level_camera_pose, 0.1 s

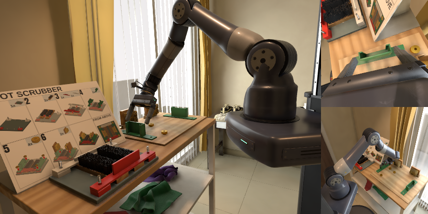R -121 234 881, -37 79 -49, -80 0 60, 110. Base. Camera 314, -1 20 98, 100 6 0
R470558470463579451420500560110 B500500500

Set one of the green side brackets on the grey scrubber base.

R468563468
